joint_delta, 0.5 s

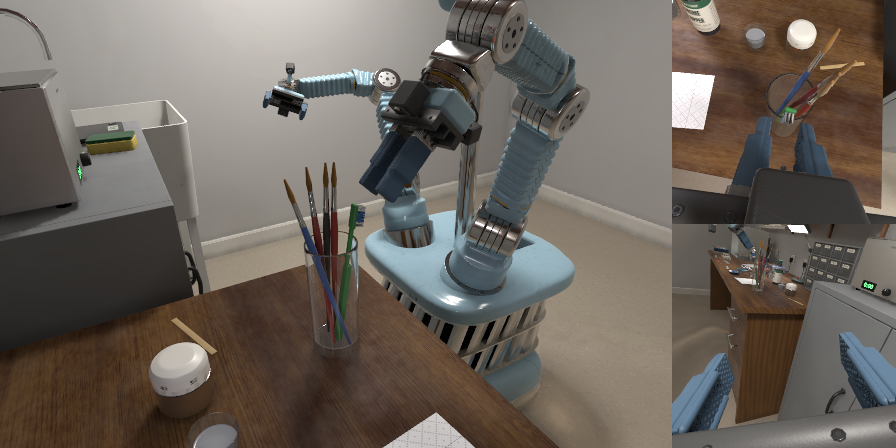R joints -45 -30 -58 105 41 75 68, 374 -313 161, 42 90 -7, 85 -37 37, 94. L joints 35 3 24 62 -12 66 -18, 534 462 209, 70 7 -71, 5 -100 -5, 24. Torso joints 238. Camera 789 877 391, -38 -82 -43, -89 44 -5

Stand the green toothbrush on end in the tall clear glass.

R499500498501500499498500 L566376470577614533425558 T501
